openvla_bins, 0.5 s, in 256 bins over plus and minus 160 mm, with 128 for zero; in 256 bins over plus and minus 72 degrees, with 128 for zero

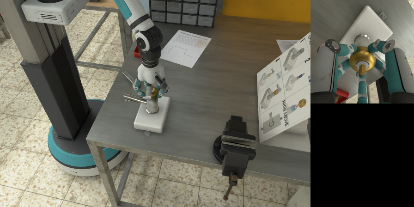R -13 -44 1030, 3 67 74, -89 -32 32, 48, tips 0 -32 146, 31 -10 146, 19 27 146, -19 26 146, -30 -10 146. Base. Camera 878, -2 -67 -74

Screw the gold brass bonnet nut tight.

128 128 128 128 116 115 85 128 117 131 141 122 133 136 139 133 120 140 133 115 124 133 128 128 128
